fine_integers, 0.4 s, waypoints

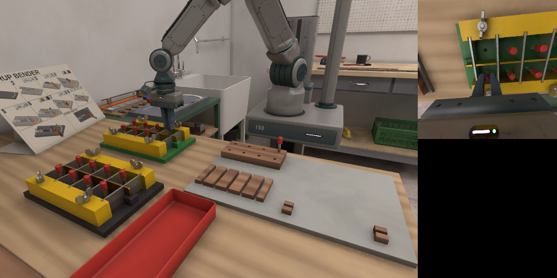R 408 -329 80, 0 0 -100, -1 -100 0, 12. Base. Camera 1043 167 371, -81 -43 -40, -46 89 -3
40821,-32892,7972,-31406,155,63,1241,0,0,0

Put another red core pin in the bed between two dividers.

40880,-32851,7443,-31475,155,105,41,13,1,-2
